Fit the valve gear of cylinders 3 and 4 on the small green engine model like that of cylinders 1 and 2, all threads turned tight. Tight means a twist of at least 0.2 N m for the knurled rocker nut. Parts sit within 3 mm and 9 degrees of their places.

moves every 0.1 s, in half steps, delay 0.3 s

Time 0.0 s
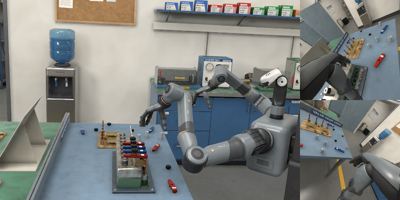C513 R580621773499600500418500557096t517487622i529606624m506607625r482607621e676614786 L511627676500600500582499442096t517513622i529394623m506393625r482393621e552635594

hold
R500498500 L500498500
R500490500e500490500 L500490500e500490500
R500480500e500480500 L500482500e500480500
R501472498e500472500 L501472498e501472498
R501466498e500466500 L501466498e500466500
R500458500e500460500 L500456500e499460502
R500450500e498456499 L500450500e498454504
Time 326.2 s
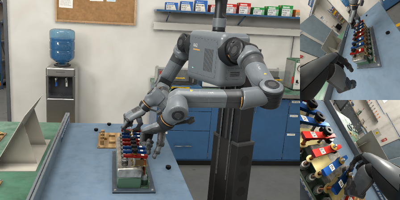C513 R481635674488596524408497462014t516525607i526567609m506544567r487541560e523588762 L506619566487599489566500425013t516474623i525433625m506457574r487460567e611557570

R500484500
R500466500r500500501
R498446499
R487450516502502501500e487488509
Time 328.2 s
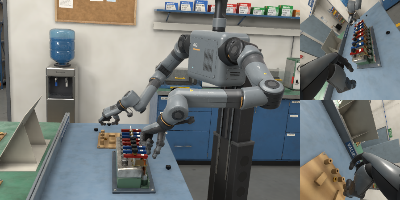C513 R447647735489588546401494488016t517524607i526569609m506543575r487540566e524571785 L506619566487599489566500425013t516474623i525433625m506457574r487460567e611557570

R499558502
R501542498
R501524498
R500512500
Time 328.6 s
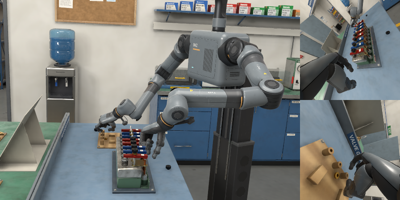C513 R442660742490587549401493491016t517524607i526569609m506543575r487540567e523575782 L506619566487599489566500425013t516474623i525433625m506457574r487460567e611557570

R500506500
hold
R500500500
hold
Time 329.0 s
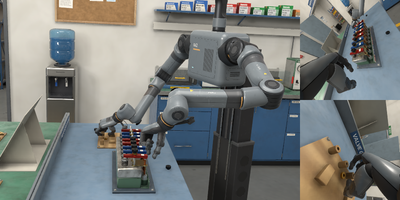C513 R442665742489587549401493491016t517524607i526569609m506543575r487540567e523578779 L506619566487599489566500425013t516474623i525433625m506457574r487460567e611557570

hold
R502506501
R502514501
R503520499501500503500
R502522501
R501518498
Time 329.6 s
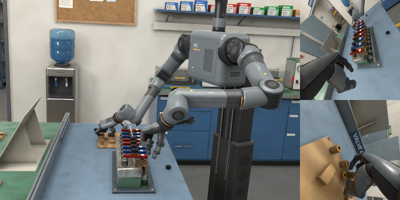C513 R442666742489587549401493491016t517524607i526569609m506543575r487540567e524578779 L506619566487599489566500425013t516474623i525433625m506457574r487460567e611557570

R500510500
hold
Ri500500501
hold
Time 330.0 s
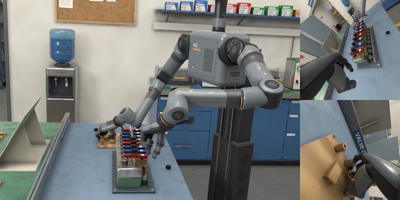C513 R442670742488586549401492491016t517524607i526569608m506543575r487540567e524580776 L506619566487599489566500425013t516474623i525433625m506457574r487460567e611557570

hold
R499504502t500505500i499495500
hold
R502504501
Ri499496500
Ri500496501
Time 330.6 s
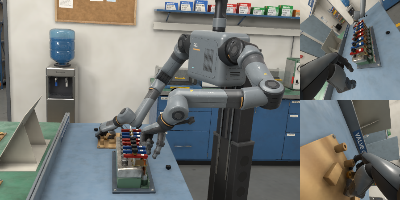C513 R442670742488586549401491491013t517526607i526567608m506543575r487540567e524580776 L506619566487599489566500425013t516474623i525433625m506457574r487460567e611557570

Rt500501500i500496501
Rt500499500i500500501
Rt501501499i500499499m500500498r500500498
Rt501502499i500498499m500500497r500500497
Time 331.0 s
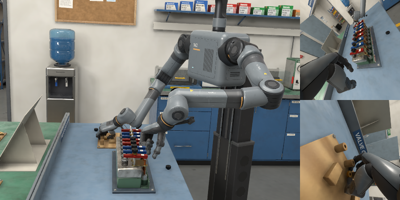C513 R442670742488586549401491491008t517528607i525563609m506543575r487540567e524580776 L506619566487599489566500425013t516474623i525433625m506457574r487460567e611557570

Rt501504499i500496499
Rm500500497r500500497
Rt500503499m500500497r500500497
Rm500500497
R502502501t500503499m500500497r500500497
R502500501m500500497
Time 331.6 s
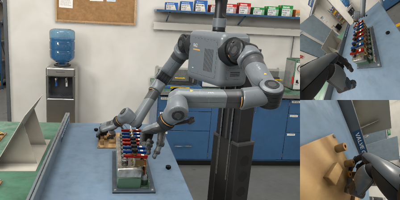C513 R442670742488586549401491491007t518529607i525562608m506543571r487540563e524580776 L506619566487599489566500425013t516474623i525433625m506457574r487460567e611557570

R502498501
R500496500m500501498r500501499
R499490502t501502500i500498500m500501500
R499486502i500498499m500500501r500501501
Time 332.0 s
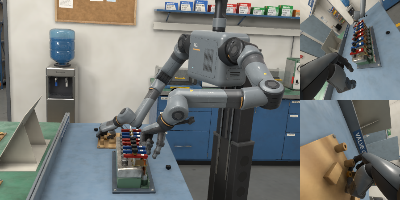C513 R442670742488586549401492491007t517529607i525562608m506544567r487540560e524580776 L506619566487599489566500425013t516474623i525433625m506457574r487460567e611557570

R500484500m500500502e495488511
R501482498
R500484500
hold
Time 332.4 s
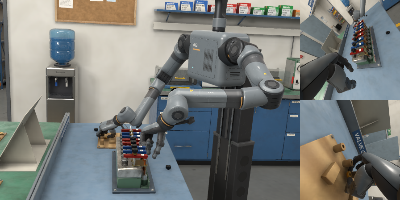C513 R442668742488586549401492491008t517529608i525562609m506544566r487541559e524579777 L506619566487599489566500425013t516474623i525433625m506457574r487460567e611557570

R500498500
hold
hold
R500490500
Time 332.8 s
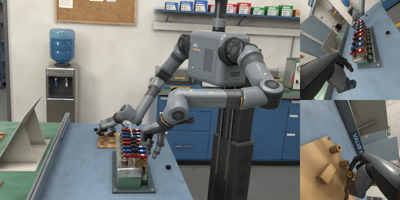C513 R442665742488586549401492491008t517529608i525562609m506544568r487542560e523578779 L506619566487599489566500425013t516474623i525433625m506457574r487460567e611557570

R501478498
R503460495500498500500
R509446487
R521446471501496498500
R533456452501492498500
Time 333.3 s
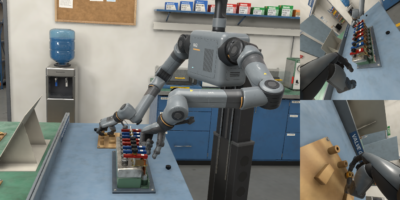C513 R442663742488586549401492491008t517529608i525562609m506544568r487542560e523577780 L506619566487599489566500425013t516474623i525433625m506457574r487460567e611557570

R539460445500492500500e501498503
R539462444500492500500e498500499
R538462443501490498500
R538462443501490498500
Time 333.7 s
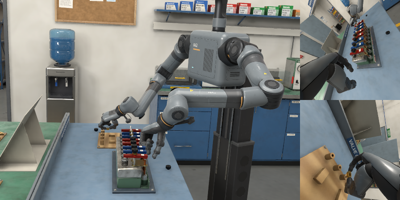C513 R447652736487587548401492487008t517529608i525562609m506544568r487542560e525574783 L506619566487599489566500425013t516474623i525433625m506457574r487460567e611557570

R539462444501492498500
R540462442500492500500
R538462443500492500500
R538462443501492498500e492512480
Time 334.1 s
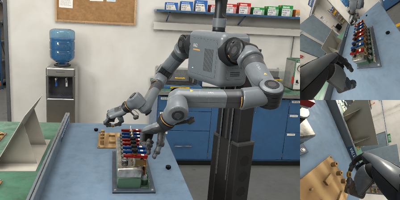C513 R455644723484587547402493480008t517529608i525562609m506544568r487542560e525575783 L506619566487599489566500425013t516474623i525433625m506457574r487460567e611557570

R539462444501490498500e488512479
R539462444500490500500e492516476
R538462443500492500500e493520470
R538460443501492498500e493520465
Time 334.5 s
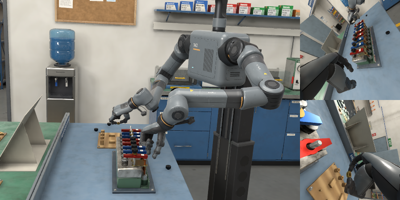C513 R463635710481586547404493474008t517529608i525562609m506544568r487542560e524578779 L506619566487599489566500425013t516474623i525433625m506457574r487460567e611557570

R539460445501492498500e492520462
R539464445501492498500e491520460
R535476448500492500500e493518461
R529492456500494500500
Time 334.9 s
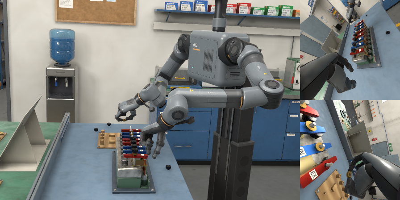C513 R471626698478586545406494467008t517529608i525562609m506544568r487542560e522582773 L506619566487599489566500425013t516474623i525433625m506457574r487460567e611557570

R517516475501496498500
R505532494
R502530501
R499518502
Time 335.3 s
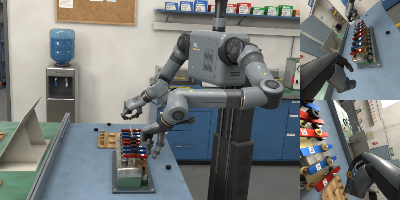C513 R479621687476586544408494462008t517529608i525562608m506544568r487542560e521586765 L506619566487599489566500425013t516474623i525433625m506457574r487460567e611557570

R499508502
R500504500
hold
hold
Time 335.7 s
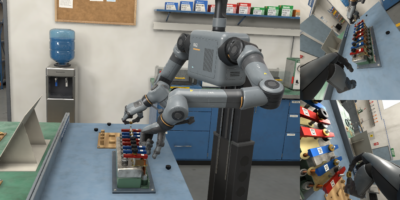C513 R479627686476586545408495461008t517529608i525562608m506544568r487542560e522587764 L506619566487599489566500425013t516474623i525433625m506457574r487460567e611557570

hold
R502506501
R502510501501500503500
R502512501
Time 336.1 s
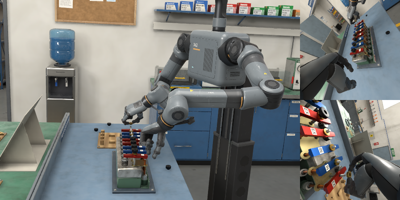C513 R479627686476586545408495461008t517529608i525562608m506544568r487542560e522587764 L506619566487599489566500425013t516474623i525433625m506457574r487460567e611557570

R500514500
R500520500
R502522501
R502520501
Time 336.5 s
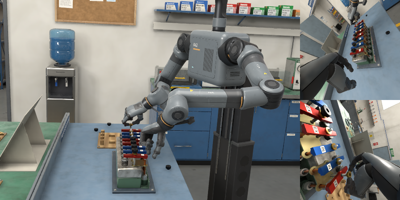C513 R480629686475586545408494461008t517529608i525562608m506544568r487542560e522587764 L506619566487599489566500425013t516474623i525433625m506457574r487460567e611557570

R500514500
hold
hold
hold
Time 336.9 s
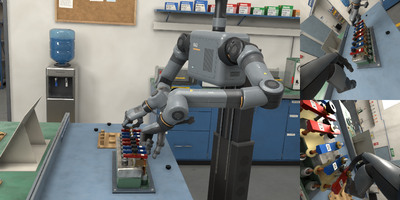C513 R480634686475586545408494461008t517529608i525562608m506544568r487542560e523587764 L506619566487599489566500425013t516474623i525433625m506457574r487460567e611557570

Rt500501500i500499500
Rt500500499i500499500
Rt500499500i500501500
Rt500498500i500502500
Rt500497500i500503500
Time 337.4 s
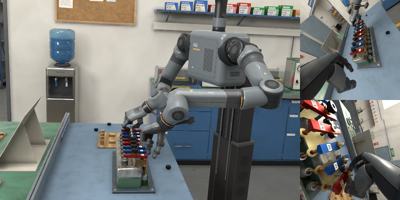C513 R480634686475586545408494461008t517528608i525562609m506544568r487542560e523587764 L506619566487599489566500425013t516474623i525433625m506457574r487460567e611557570

Rt500497500i500503500
Rt500497500i500505500m500500503r500499502
Rm500500505r500499504
Rm500500505r500499505
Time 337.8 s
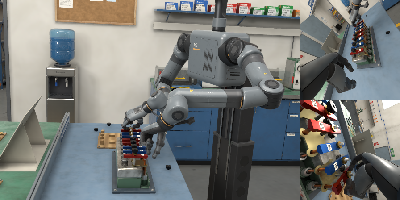C513 R480634686475586545408494461012t517526608i526564609m506544568r487542560e523587764 L506619566487599489566500425013t516474623i525433625m506457574r487460567e611557570

Rm500500504
R500496500r500500503
R500490500
R500476500m500500501e490496502
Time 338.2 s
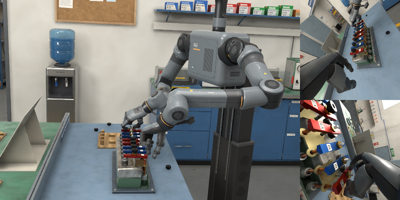C513 R480634686475586545408494461016t517524608i526568609m506544573r487540564e523587764 L506619566487599489566500425013t516474623i525433625m506457574r487460567e611557570

R500460500
R500450500
R500446500
R500454500
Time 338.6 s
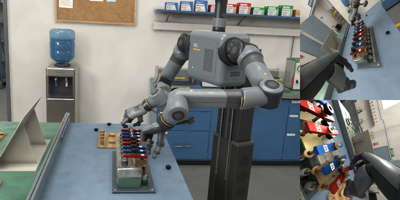C513 R480630686475586545408494461016t517524608i526568609m506544575r487540567e523587764 L506619566487599489566500425013t516474623i525433625m506457574r487460567e611557570

R500468500
R500484500
R500494500
hold
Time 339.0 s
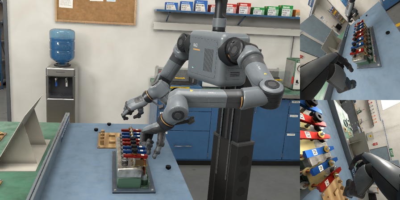C513 R480620686475586545408494461016t517524608i526568609m506544575r487540567e521586764 L506619566487599489566500425013t516474623i525433625m506457574r487460567e611557570

hold
Ri500501501
Rt500498504i500505506m500500504
Rt500489512i501516514m500505522
Rt500476515i502528514m500529543
Rt500471510i503531507m500554543
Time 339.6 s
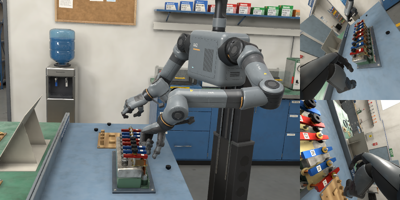C513 R480619686475586545408494461017t517523608i526569609m506544575r487540567e521586764 L506619566487599489566500425013t516474623i525433625m506457574r487460567e611557570

Rt500475503i502520501m500552526
Rm500537507
Rt500493499i500502500m500517500
hold
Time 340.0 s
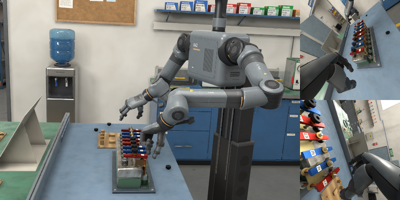C513 R480619686475586545408494461077t517497623i529602624m506581623r487540567e521586764 L506619566487599489566500425013t516474623i525433625m506457574r487460567e611557570

hold
R500490500t500505502i500497501m500497500
R504480497499500497500t500510502i499492501m500491500
R518476487496496496500t500515502i499489501m500488500
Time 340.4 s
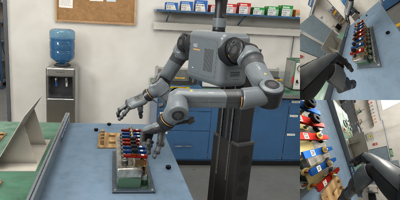C513 R480619686475586545408494461096t516487622i529605624m506606625r487540567e521586764 L506619566487599489566500425013t516474623i525433625m506457574r487460567e611557570

R534480477493490492500t500512500i499491499m500488500e500502496
R553502466488484487500t500510500m500488500e510504498
R568526458485480486500t500509500i500495499m500488500e521510502
R578540452481480484500t500512500i499490500m500488500e526512502
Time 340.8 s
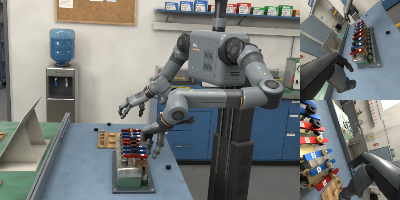C513 R482615684477588542409496459079t517499624i528594627m506596625r487540567e521587763 L506619566488599489566500425013t516474623i525433625m506457574r487460567e611557570

R579542450482478482500t500512500i499488500m500488500
R578542452482478482500t500510500i499489500m500488500
R578542452482478482500t500509500i499488500m500493500
R579544450482478482500t500507500i500495500m500495500
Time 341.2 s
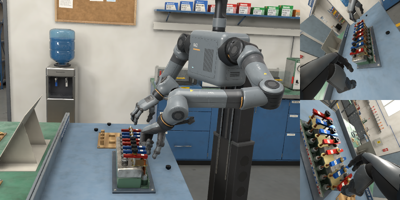C513 R497621674481594529416500446055t517512624i527585625m506582625r487540567e524589763 L506619566487599489566500425013t516474623i525433625m506457574r487460567e611557570

R578542452480478481500t500503500i499494500m500496500e513506500
R575546453480478481500t500500499i500498500m500499500e510502503
R569552456481478484500t500504499i500495499m500497499r500500499e512502499
R555566465486484488500t500501500i500498500m500499500r500499500e513506497
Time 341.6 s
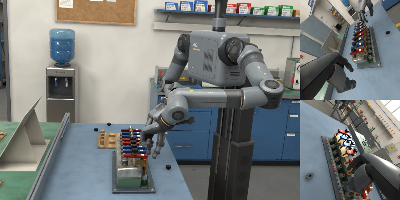C513 R515630662490599514426502433034t517522624i526573625m506572625r487540567e530591762 L506619566487599489566500425013t516474623i525433625m506457574r487460567e611557570

R536580478491490491500t500503500i500498500m500498500r500500499
R517582488t500505499i500497499m500497499r500500497
R504574497t500499500i500501500m500501500r500500501
R499560502t500498500m500501500
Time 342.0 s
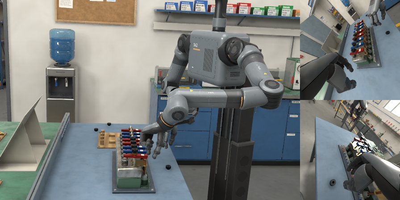C513 R528643653499600501436501423029t517524623i526569625m506569624r487540566e532592761 L506619566487599489566500425013t516474623i525433625m506457574r487460567e611557570

R498548504r500500502
R499532502
R498518499
R498508499
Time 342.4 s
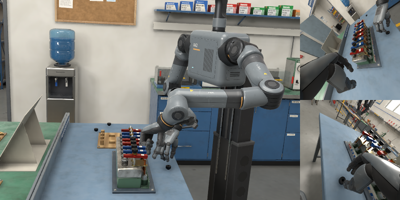C513 R530658652501600500437501423028t517525623i526569625m506569624r487540567e535593759 L506619566487599489566500425013t516474623i525433625m506457574r487460567e611557570

hold
hold
R502508501e494498499
R504516502
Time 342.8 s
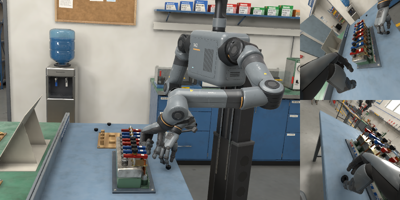C513 R530662652501600500437501423029t517524623i526570625m506569624r487540567e536594759 L506619566487599489566500425013t516474623i525433625m506457574r487460567e611557570

R502524501
R502528501
R502522501
R502514501
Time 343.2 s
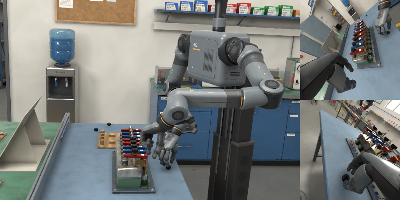C513 R530664652501600500437501423029t517524623i526570625m506569624r487540567e535594758 L506619566487599489566500425013t516474623i525433625m506457574r487460567e611557570

R500506500
hold
R500500500
hold
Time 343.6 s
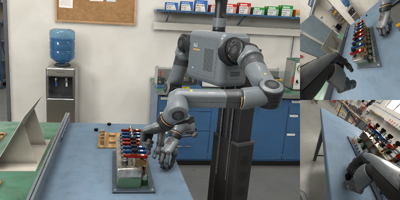C513 R530668652501600500437501423029t517524623i526570625m506569624r487540567e536594757 L506619566487599489566500425013t516474623i525433625m506457574r487460567e611557570

Rt500503500i500497500m500498500
Rt500505500i500495500m500496500
Rm500496500
Rt500504500i500495500m500496500
Rt500503500i500495500m500496500
Rt500498500i499495500m500495500
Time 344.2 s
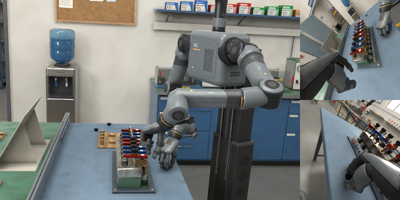C513 R530668652501600500437500423023t517527623i525567625m506567624r487540567e536594757 L506619566487599489566500425013t516474623i525433625m506457574r487460567e611557570

Rt500502500i500499500m500499500
Rt501507498i500498499m500499499r500500498
Rt501512497i500498498m500499498r500500497
Rm500497498
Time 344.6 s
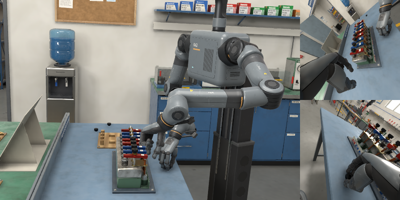C513 R530668652501600500437500423020t517527624i525562625m506563625r487540567e536594757 L506619566487599489566500425013t516474623i525433625m506457574r487460567e611557570

R500498500i500495499m500495499r500500497
R500490500m500495499r500500497
R500478500
R500460500r500500497
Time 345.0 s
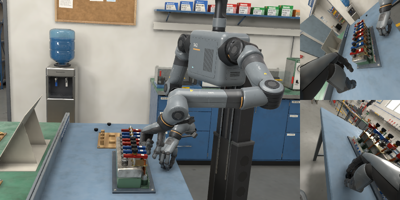C513 R530668652501600500437501423018t517530623i525564624m506564624r487540564e536594757 L506619566487599489566500425013t516474623i525433625m506457574r487460567e611557570

R500444500
R497428501e485492513
R496418500500498500500r500501498e481490511
R487424498500494500500e476490508
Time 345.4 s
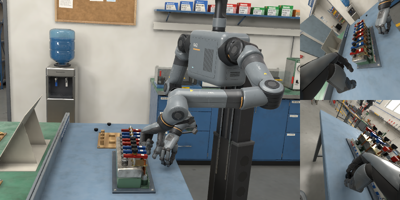C513 R530662652501600500437500423017t517530623i525563625m506564625r487540560e536594758 L506619566487599489566500425013t516474623i525433625m506457574r487460567e611557570

R479438498500488500500
R474454498500478500500r500501498
R474466498500468500500
R470472496500464500500
